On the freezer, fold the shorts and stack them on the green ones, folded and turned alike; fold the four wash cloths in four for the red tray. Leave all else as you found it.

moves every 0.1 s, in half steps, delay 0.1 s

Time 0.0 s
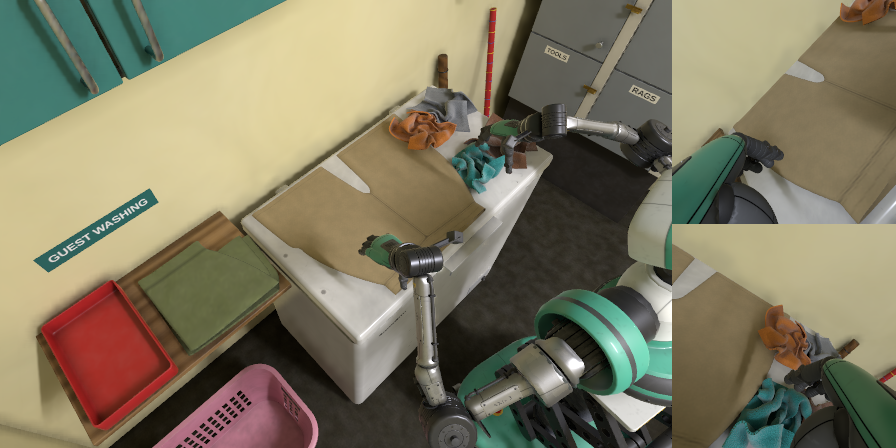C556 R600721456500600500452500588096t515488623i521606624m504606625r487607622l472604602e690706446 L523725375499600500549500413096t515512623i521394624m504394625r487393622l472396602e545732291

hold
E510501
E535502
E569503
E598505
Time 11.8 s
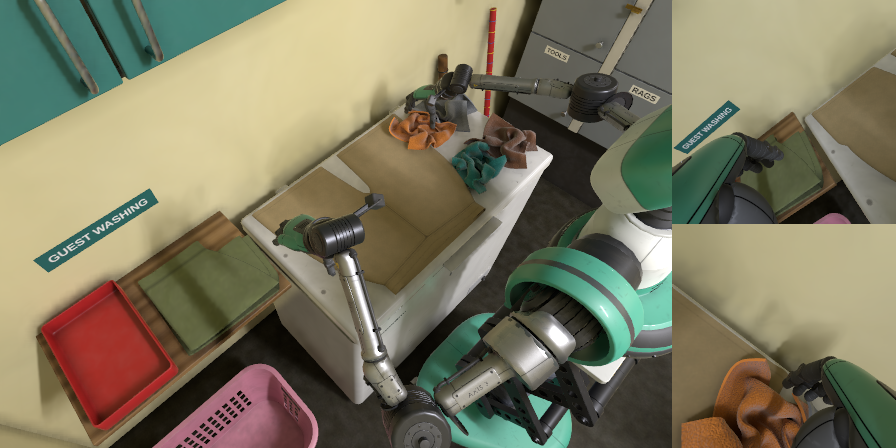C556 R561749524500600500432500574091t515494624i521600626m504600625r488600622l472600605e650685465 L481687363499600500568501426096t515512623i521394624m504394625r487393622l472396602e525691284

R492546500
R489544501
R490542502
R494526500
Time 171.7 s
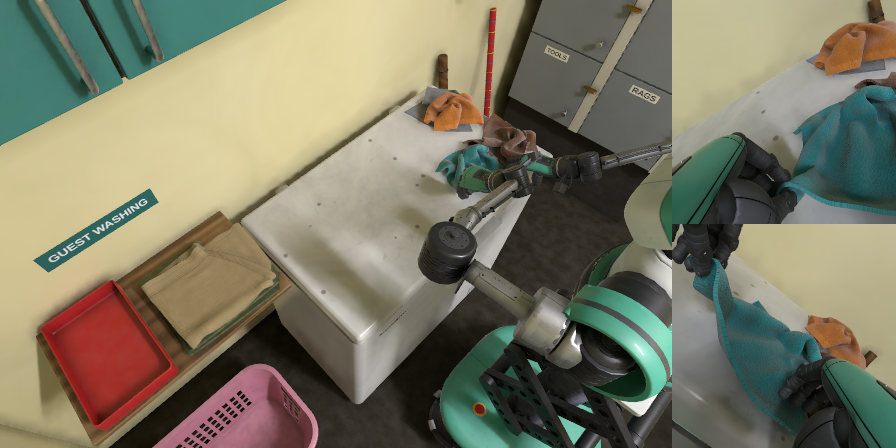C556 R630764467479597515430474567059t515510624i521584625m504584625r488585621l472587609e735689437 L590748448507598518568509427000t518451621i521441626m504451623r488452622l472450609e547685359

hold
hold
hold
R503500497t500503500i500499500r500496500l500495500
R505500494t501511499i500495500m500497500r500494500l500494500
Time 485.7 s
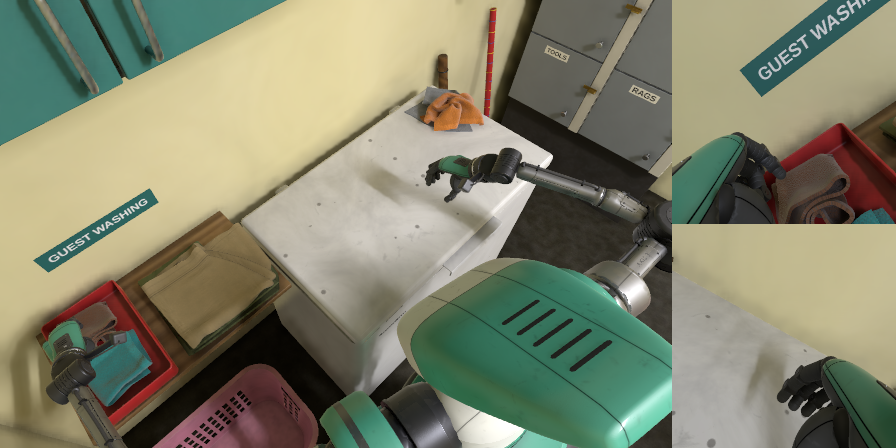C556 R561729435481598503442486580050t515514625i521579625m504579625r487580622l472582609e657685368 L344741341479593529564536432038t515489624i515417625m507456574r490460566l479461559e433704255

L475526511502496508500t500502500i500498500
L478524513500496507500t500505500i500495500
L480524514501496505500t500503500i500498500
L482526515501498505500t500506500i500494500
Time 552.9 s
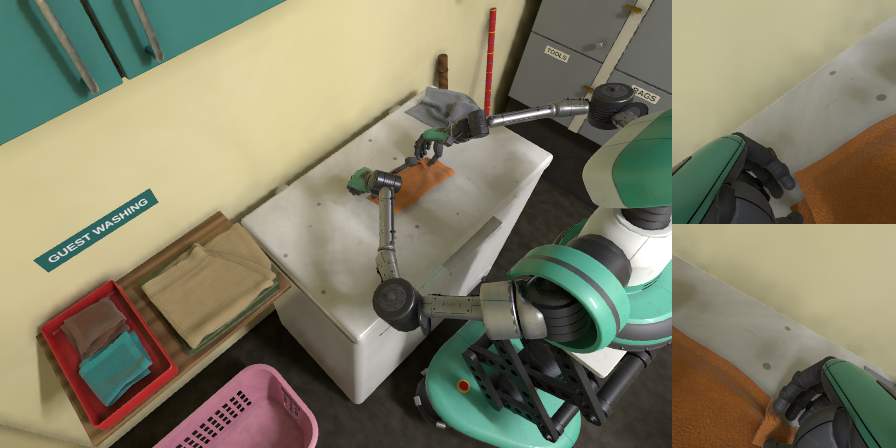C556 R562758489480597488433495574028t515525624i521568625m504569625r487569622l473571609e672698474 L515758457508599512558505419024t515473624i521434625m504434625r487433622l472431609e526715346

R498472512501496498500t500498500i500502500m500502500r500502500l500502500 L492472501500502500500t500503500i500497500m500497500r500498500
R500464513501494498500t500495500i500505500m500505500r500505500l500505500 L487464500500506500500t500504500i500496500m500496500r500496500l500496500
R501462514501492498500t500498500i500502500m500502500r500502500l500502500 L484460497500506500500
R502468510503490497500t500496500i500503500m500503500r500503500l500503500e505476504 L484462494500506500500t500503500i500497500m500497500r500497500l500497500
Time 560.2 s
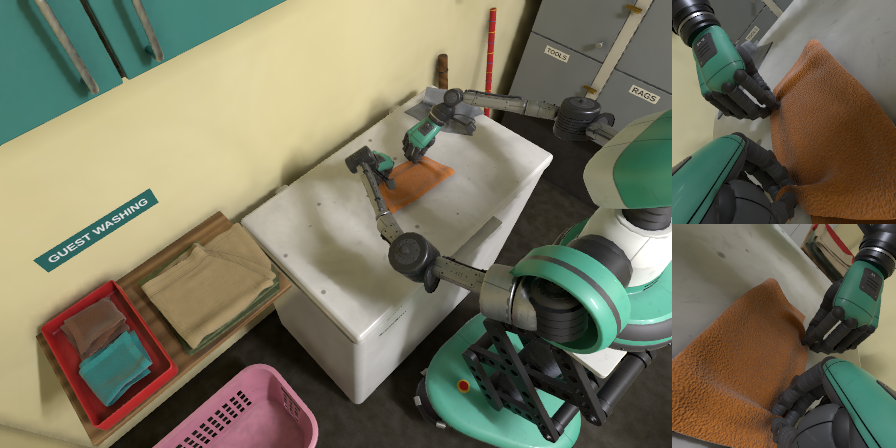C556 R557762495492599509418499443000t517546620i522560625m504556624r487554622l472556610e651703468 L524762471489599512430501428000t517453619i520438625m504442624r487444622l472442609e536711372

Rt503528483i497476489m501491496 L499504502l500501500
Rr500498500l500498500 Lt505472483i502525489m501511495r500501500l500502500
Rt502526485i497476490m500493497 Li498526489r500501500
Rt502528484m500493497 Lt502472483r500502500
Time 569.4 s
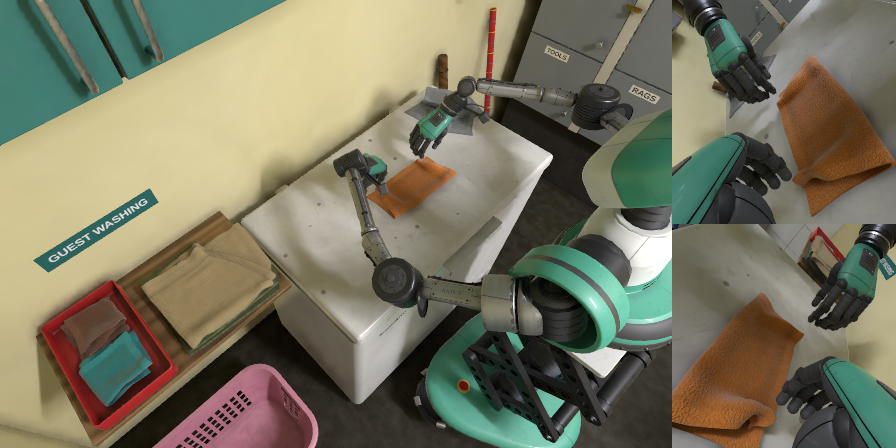C556 R564750491492599509419498442044t515517625i521577625m504576626r487577622l472579609e663697473 L515746453490599511432501427045t514483625i521423626m504423626r487423622l472421610e525707353

R517492496500498503500t500498500i500502500m500502500r500503500l500502500 L463468448498494496500t501503500i500498500m500498500r500498500l500498500
R516492493499496504500 L459468442498492496500
R516494493497496503500t500498500i500502500m500502500l500502500 L456468437498492493500t500503500i500498500m500497500r500497500l500497500
R518496491496496505500 L451470430498490493500i500498500
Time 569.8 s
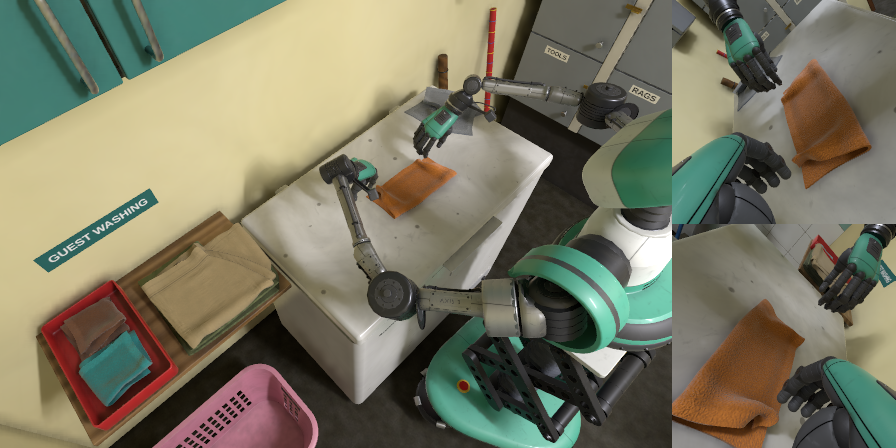C556 R567748490489599508420496440048t515515625i521579625m504578626r487580622l472581609e668697474 L507739441492599510435502424050t515486625i521421626m504421626r487421622l472418610e522705343

R520498488498496506500t500498500i500502500m500502500r500502500l500502500 L446470424498490493500t500502500i500497500m500498500r500497500l500498500
R522498487498496506500 L443470418496490492500e490478447
R517496489 L450474426496490492500
R511498493499498502500 L471484457
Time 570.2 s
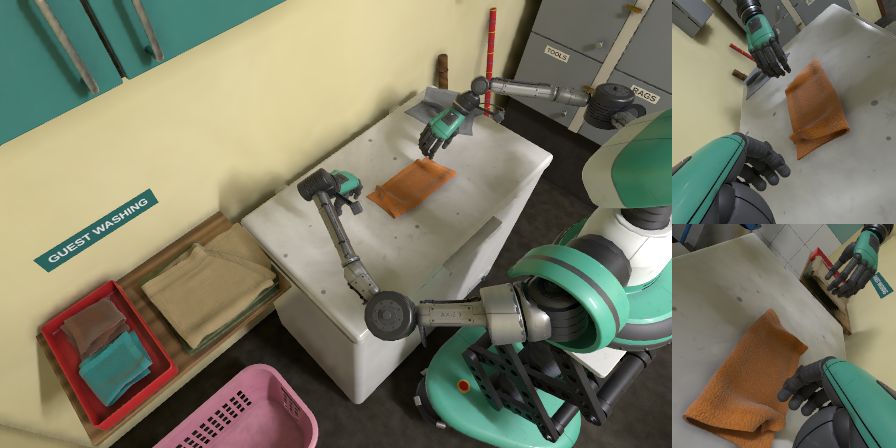C556 R571748488485599506422492438052t514513625i521581625m504581626r487581622l472584609e673698474 L496733424498600508441505419054t515488625i521418626m504419626r487418622l472416610e520702332

hold
hold
R499500502
hold
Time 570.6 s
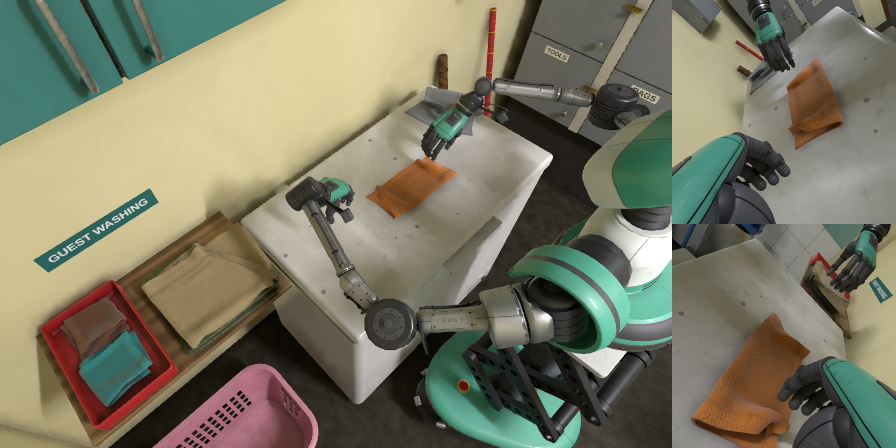C556 R572748487485599505422492438053t514513625i521581625m504581626r487581622l472584609e674698474 L493732421499600507443505418055t515488625i521418626m504419626r487417622l472416610e520701331

hold
L500498497
hold
hold
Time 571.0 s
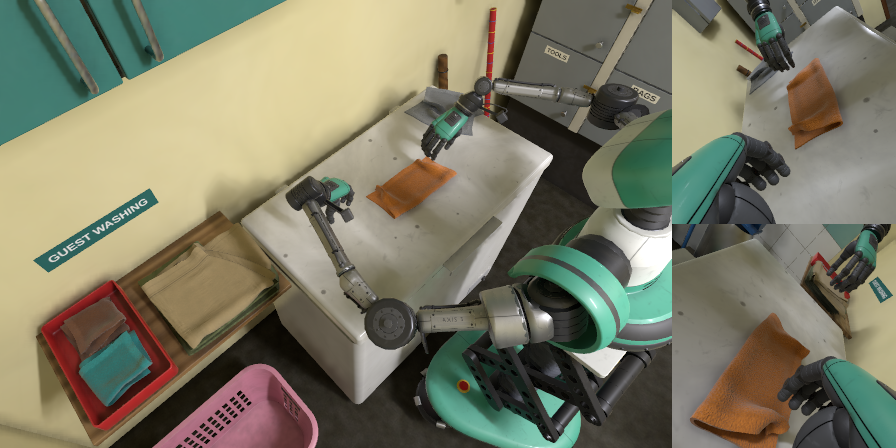C556 R572748487485599506422492438053t514513625i521581625m504581626r487581622l472584609e674698474 L493732421499600507443505418055t515488625i521418626m504419626r487417622l472416610e520701331

R487500500500500497500t501501500i500499500m500499500r500499500l500499500 L527508533500506503500t500499500i500501500m500501500r500501500
R476500501501500496500t501502500i500498500m500498500r500497500l500498500 L554516566500510506500t500495500i500502500m500502500r500503500l500503500
R472500502501500496500t501507499i500497500m501498499l500498500 L565520581500512506500t501482498i500508499m500505499
R475502505501500496500t500502500i500498500m500497500 L562520575500510506500t500497500i500504500m500504500r500504500
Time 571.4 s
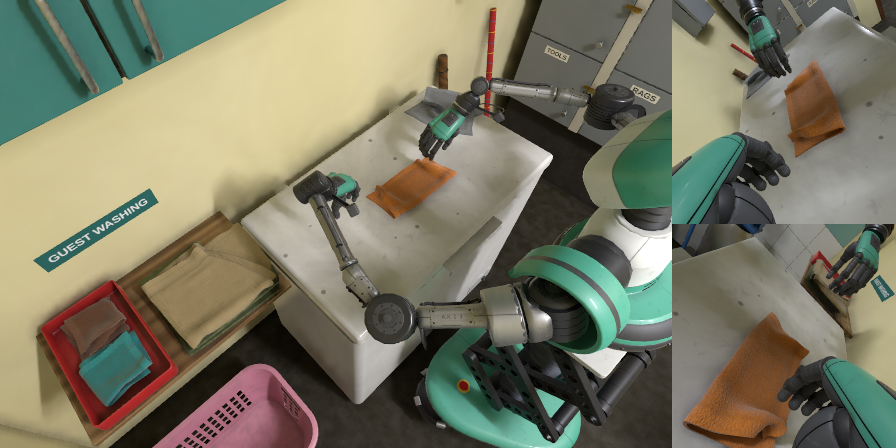C556 R569748487487599506422494438050t515514625i521579625m504579626r487580622l472582609e669698473 L500734430497600507439504421050t515485625i521419626m504420626r487419622l472418610e521704338

R476502504501500496500t500505500i500497500m500497500r500498500l500498500e469490497 L557520569502510507500t500493499i500505500m500504500l500502499
R477502502503502497500t500512498i500493499m500495499r500498500l500497500 L554520563503510505500t499505500i500501500r500503500l500501499
R479502500503502497500t500503500i500498500m500499500 L548522558502508504500t500503500r500503500l500503500
R482504500503500497500t500498500i500499500m500499500r500498500 L543522554502508504500t500502501i500502500m500502500r500503500l500503500e512502544
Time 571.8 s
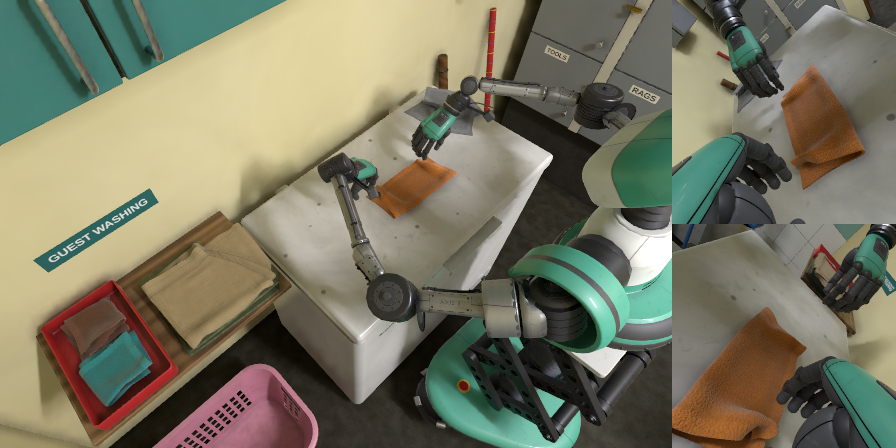C556 R564749488490599507421496438035t515524624i521574625m504575625r487577622l472579609e662697473 L512739445493599508433502426039t515479624i521425625m504425625r487423622l472420609e523706349

R483504501501500496500l500498500 L540524549502508504500t500495500i500503500r500503500l500503500
R483506501t500498500i500499500m500498500r500497500 L536524544502506504500t500499500i500502500m500502500r500503500l500502500
R484506500501500498500t500504500i500498500m500499500l500498500 L530524536500504503500t500494499i500503500m500502500l500502500
R490508499501500498500t500501500m500498500r500497500 L522524529502504501500t501486497i500508499m500505499r500503500l500504500
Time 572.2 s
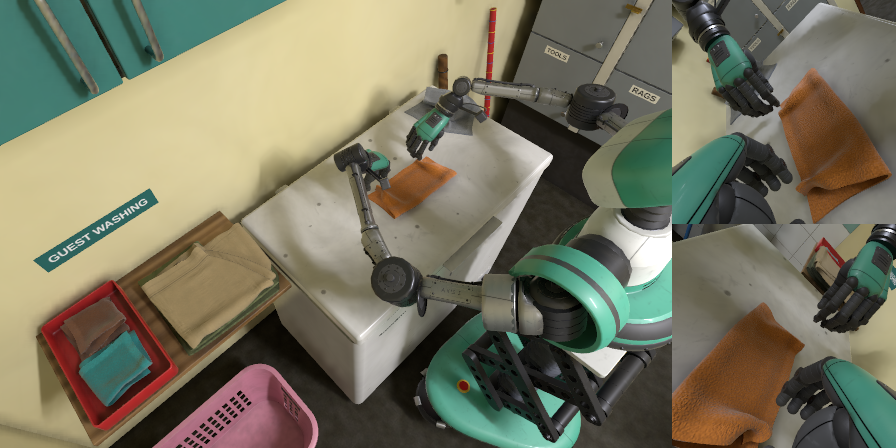C556 R560750489493599507421499438039t515520624i521574625m504574625r487575622l472577609e657697472 L520744455491599509429500429036t515478624i521427625m504427625r487426622l472424609e527707357

R493508499t500506500i500497500l500498500 L518524523t500499500i500501500m500501500
R494510500t501513497i500493499m500496499l500498500 L516526516502502501500t501490498i500506499m500504499
R493514499t500502500i500499500m500499500 L509530511t499507502i500498501m500500501
R496520499t499495500 L506534508t500505501m500499500r500501500
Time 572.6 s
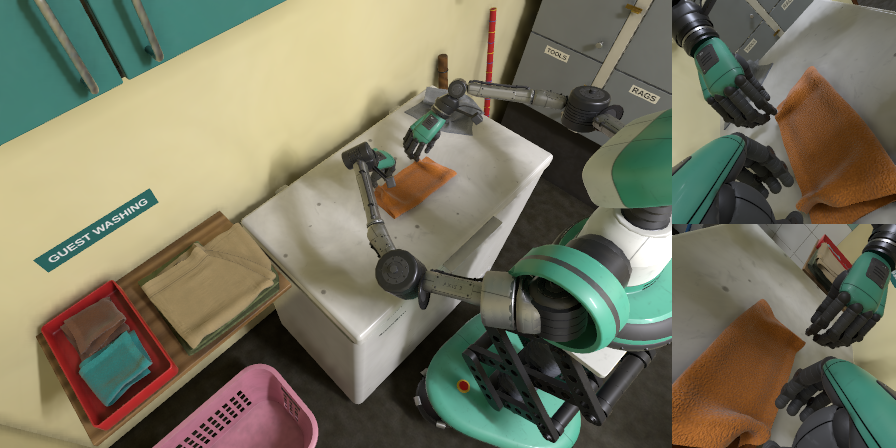C556 R558752489493599508421499438025t516530623i521569625m504571625r487573622l472575609e655698471 L524750460490599510428500431022t516469623i521433625m504430625r487429622l472427609e529709361

R496530499t499492502i500503501 L503536505m500500501
R497534500m500499500r500499500l500499500 L505534504i500499500
R498530499 L503528503t500501500m500501500
R498520499 L502518501
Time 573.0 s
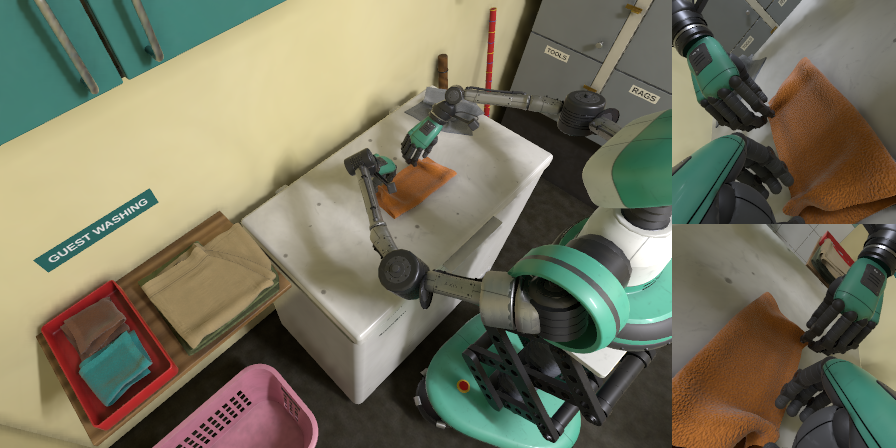C556 R558758489493599508421500438034t515522625i521572626m504571625r487572622l472574609e653701470 L525757461491599510428500431030t515476624i521430626m504430626r487430622l472427609e531712362

L500510500
R501502498
hold
Rt500502499i500499499r500498500l500497500 Lt500498500i500502500m500502500r500502500l500502500
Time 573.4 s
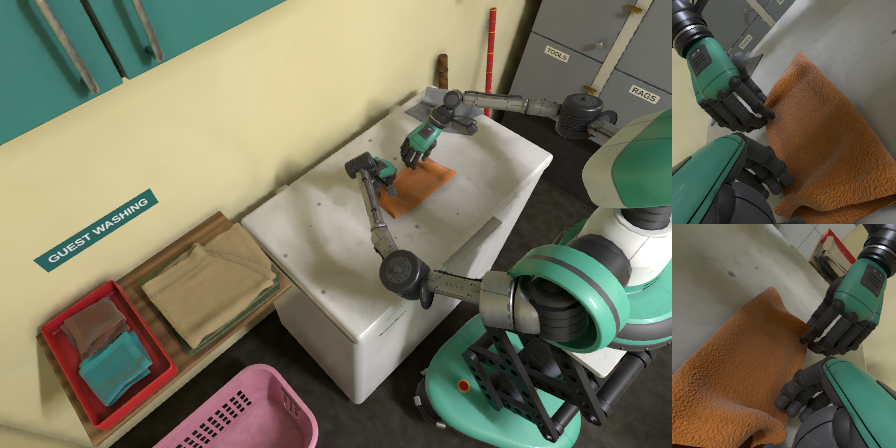C556 R557760488493599508421499438034t515522625i521571626m504571625r487572622l472574609e653702469 L525759461490599510428500431030t515476624i521430626m504430625r487430622l472427609e531713362

R500500500t500502500i500498500m500499501l500498500 Lt500494499i500504499
Rt500503500i500497500m500498500r500497500l500498500 L500498500t500499500i500503500r500503500l500502500
R500500500t501508499i500497500r500495500l500496500 Lt500495499i500504499m500502499l500503500
Rt502524493i500488497m500493498r500495500l500494500 Lt501484496i500509498m500505499
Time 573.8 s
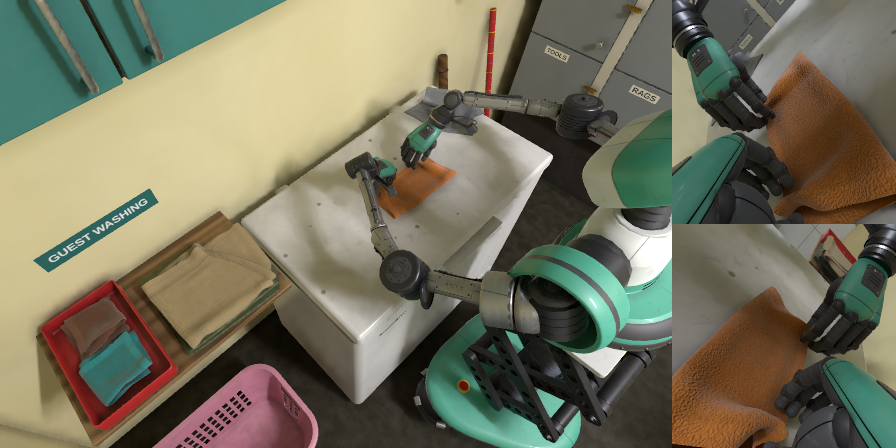C556 R557761488493599508421499438030t515525625i521569626m504569625r487569622l472572609e653702469 L525759461490599510428500431025t515473624i521434625m504432625r487432622l472429609e531712362

Rt504534486i499482494m500490496r500495500 Lt500499500i500501500m500501500
Rt503526489i499485495m500491497r500496500l501496500 Lt501492498i500505499m500503499r500502500l500502500
Rt501512495i500491497m500495499r500497500l501496500 Lt499507503i500497502m500500501
Ri500490497r500497500 Lt500499500i500501500m500501500r500506500l500506500
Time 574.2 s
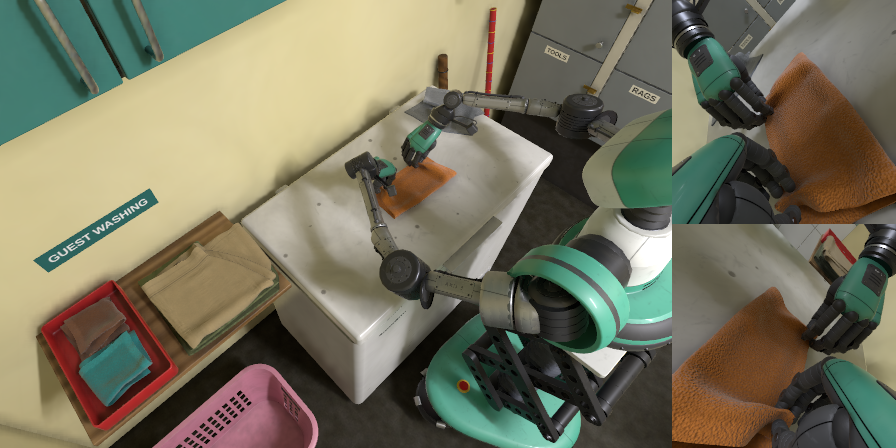C556 R557761488493599508421499438002t516544619i520561623m504561623r487563622l472565609e653702469 L525759461490599510428500431012t516464622i521439624m504436624r487434622l472432609e531712362

Rm500497500r500497500l500497500 Lt499505502i500498501m500500501r500502500l501502500
Rt501513495i499488497m501496499l500498500 Lt500496499i500504499m500501500r500505500l501505500
R500500500r500498500l500498500 Lt501485495i500509497m500504498r500504500l500504500
Rm500496499r500498500l500498500 Lt500501500i500500501m500501500r500501500l500501500
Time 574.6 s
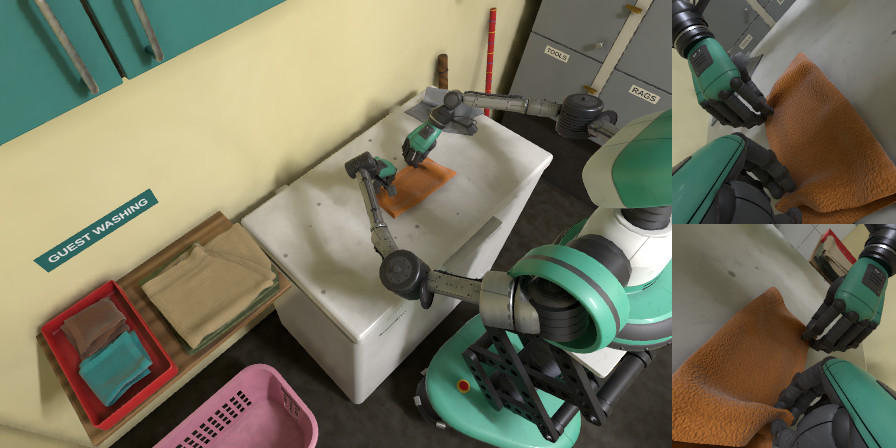C556 R557761489493599508421499438002t516544620i521561624m504560623r487560622l473562609e653702469 L525759461490599510428500431013t515465623i521440625m504436625r487439622l473437609e531712362

Rt501509497i500490497m500497500r500498500l500498500 Lt501492498i500504499m500503500r500503500l500502500
Rt500504499i500492498m500498500r500498500l500498500 Lt502485494i499509497m501505499l500502500
Rt500501500i500494499m500499500 Lt502482493i499511496l500503500
Rm500498500r500498500l500498500 Lm500505498r500502500l500503500
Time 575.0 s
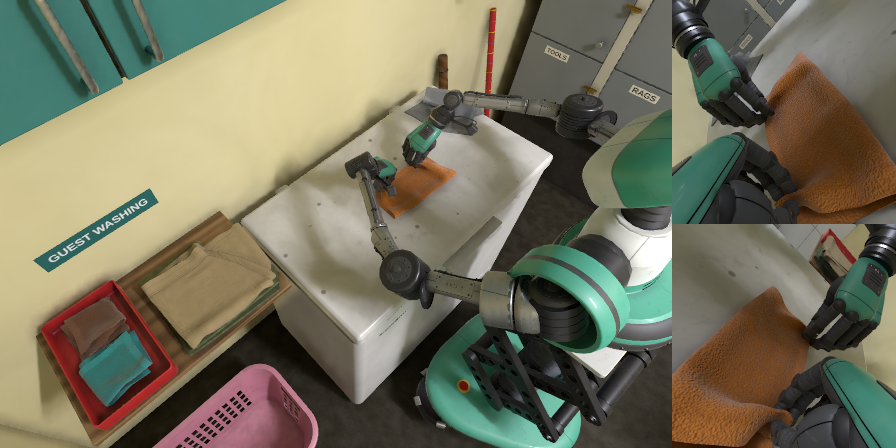C556 R557761489493599508421499438002t516543621i521561625m504560624r487557622l473559609e653702469 L525759461490599510428500431002t516458622i521442625m504441624r487442622l472440609e531712362

Rt500503499i500493498 Lr500502500
Rt500507498i500491497m500497499 Lt502482492i500513495m500504498
Rt502518492i499486494m500494497 Lt503474487i499518493m500506498r500502500l500501500
Rt503527485i499480492m500491496 Lt504471484i499520492m501507498
Rt504530482i499477491m501490496r500499500l500499500 Lt504468481i499522490m501508497l500501500
Rt504531481i499476490m501490496 Lt505467480i499524489m501509496r500502500l500502500
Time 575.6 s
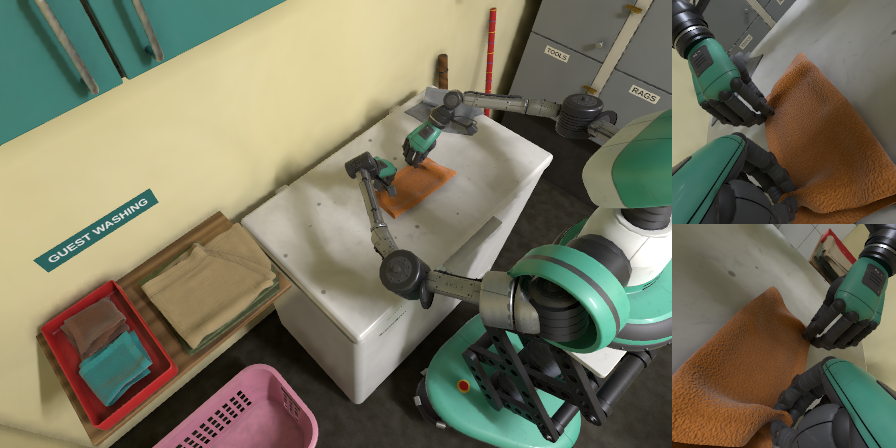C556 R557761488493599508421499438000t517544621i521561625m504558624r487556622l473558609e653702469 L525759461490599510428500431000t516457622i521441625m504443624r487445622l472443609e531712362

Rm501490496l500499500 Lm500510496
Rt503532480i496476489m500489495r500498500l500498500 Li500525489
Ri496475489 Lt504467479i498525489r500501499l500501500
Lt505466479i498526489r500501500l500501500
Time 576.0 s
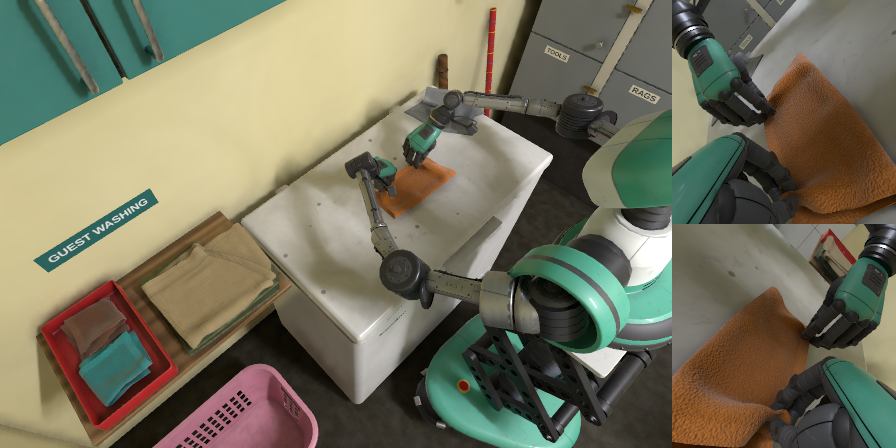C556 R557761488493599508421499438000t516545621i520561626m504556624r487554622l473556610e653702469 L525759461490599510428500431000t516456622i520441625m504445624r487447622l472445609e531712362

Lt505466479m501509496r500501500l500502500
Rt504532480m501490495 Lr500501500
Ri498474488r500499500l500499500 Lt505465478i498527487m500510495r500502500
R502494501 L498494499
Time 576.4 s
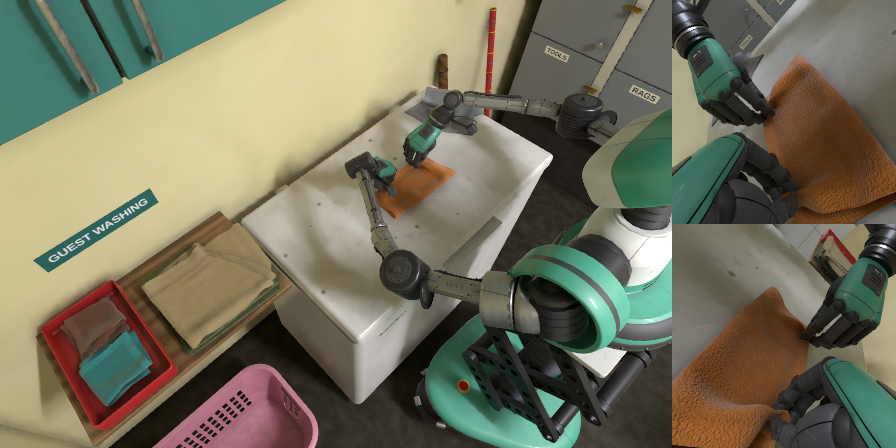C556 R557761488493599508421499438000t517546621i522561626m504556624r487553622l473555609e653702469 L525759461491599510428500431000t516456622i522441626m504445624r487449622l472447609e531712362

R503486503i498473488m500489495 L497488497
R505482504t503532480 L497484497l501501500
R506482502 L497486497
R506482502 L495486496
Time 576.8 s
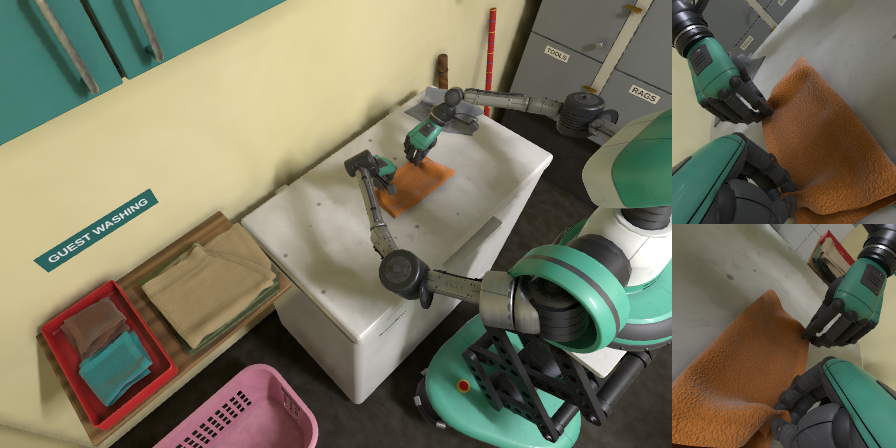C556 R558758489493599508421499438000t516546621i520562626m503555624r487552622l473554609e654701470 L524756461491599510428500431000t516456622i520441626m503445624r487450622l473448609e530712362

R505482504t505532480i500472488 L494486495m502510495
Rr500499500 L495490496
R503496503l500499500
Rm502489495
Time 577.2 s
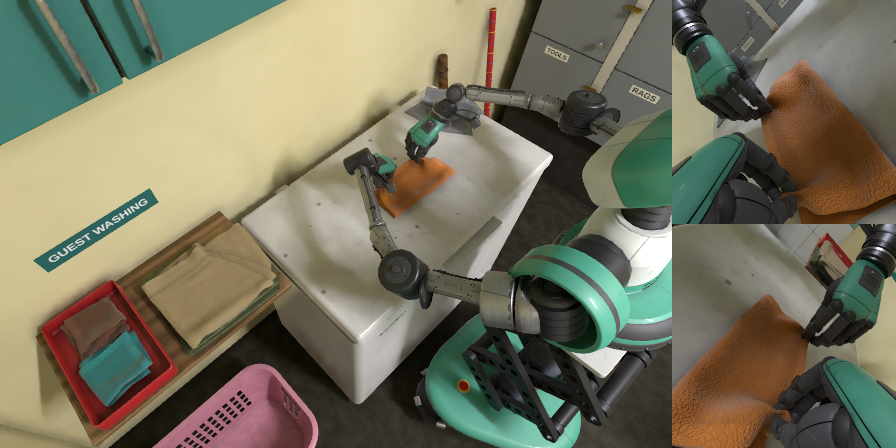C556 R558755489493599508422499438000t517546621i521562626m503556624r487551622l473554609e654700470 L524755461491599510428500431000t516456622i520441626m503444625r487450622l473448609e530711361

Lm501511495
hold
Rt504533479
R500498500508502491500 L500498500492498509500
R498500499515504482500e479472500 L502500501483496517500
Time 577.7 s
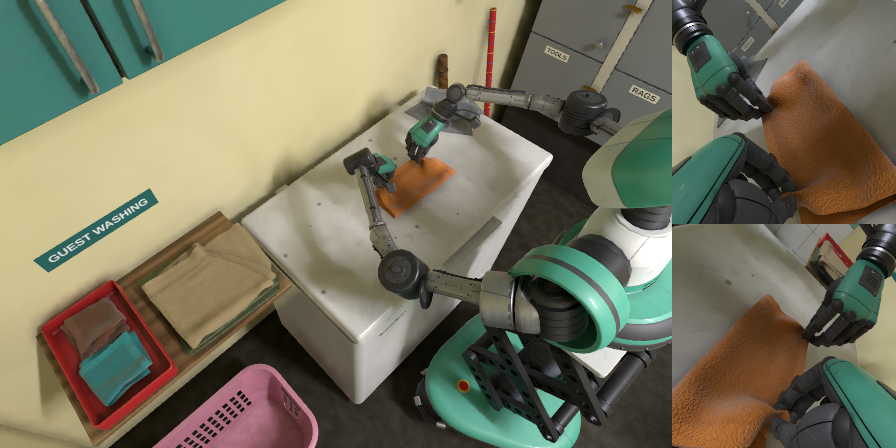C556 R558755489495599509421502438000t517546622i521562626m504556625r487551622l473553609e654699470 L524755461488599508428497430000t516456622i520441626m503444625r487450622l473448609e530710362

R495500496521504475500 L503500503479496522500e502470525
R497500495522504474500 L503500500478496523500
R498498496521504475500 L500500500478496523500
R498498499518504479500 L500502500479496522500
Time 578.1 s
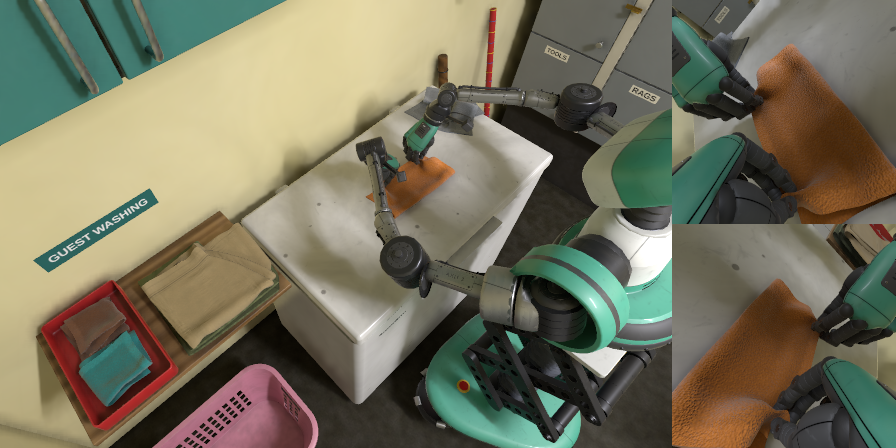C556 R558755488513597523422524442000t517546622i521562626m504556625r487551622l473553609e647693469 L524755461473596493432476431000t516456622i520441626m503444625r487450622l473448609e531705368

R500500500514502480500 L500502500483496520500
R502500501513502482500 L501502498487496515500
R503500500512502486500 L497500497488496511500
R503498503509502492500 L495500496491498508500
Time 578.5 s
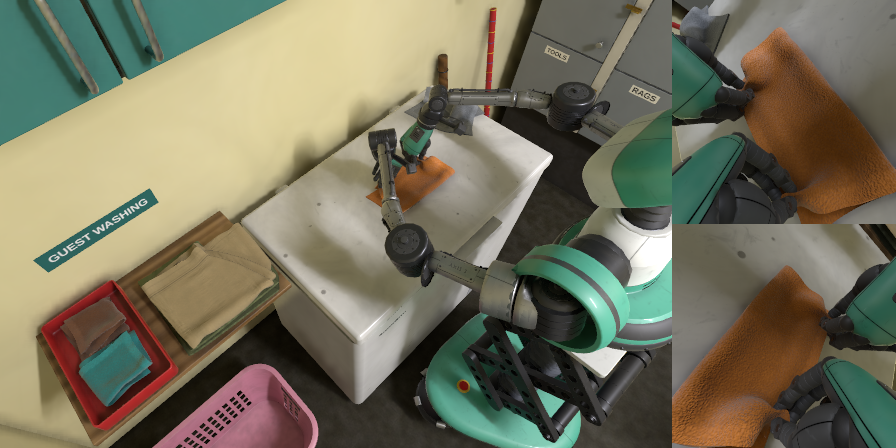C556 R557755488524592531425538445000t517546622i521562626m504556625r487551622l473553609e641691466 L525755461464592483437463432000t515456622i520441626m503444625r487450622l473448609e534703373

Rt503528484i499474490m501490496r500501500l500501500 Lt505470483i499524490m502510495r500499500l500499500
R506500505t500512495i500484495m500495498r500503500l500503500 L497502495t502486494i500514495m501505498r500496500l499496500
R508500506t498492502i500496499m500503500r500508500l500508500 L495500493t500506501i500501499m501497500r500492500l498491500
R508498506t498491503i501494499m500501500r500505500l500505500 L494500492t499507502i499503499m500501500r500495500l500494500
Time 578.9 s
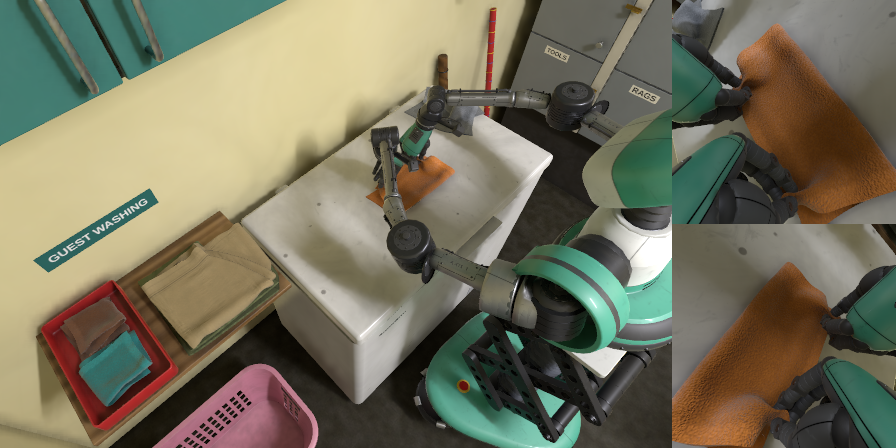C556 R558754488525591532425539446001t517544622i521562627m504558626r487555622l473556609e641690466 L525755461463591481438461433001t516457623i522441626m504442626r487446622l472444609e534702373

R508498506500502500500t498485502i500500498m500505499r500508500l500508500 L494500492502500501500t499513502i499497499m500496499r500492500l500493500
R506498505499500502500t499490501i500497498m500501500r500501500l500502500 L495498493t499508502i500500499m500499500r500498500l501498500
R505496504t500492500i500504499m500505500r500506500l500506500 L497496495501500498500t500508501i500494500m500493500r500493500l500494500
R505496504497500503500t500499500i500502501m500501501r500502500l500502500 L498494496503500497500t500501500i500499500m500499500r500498500l500498500
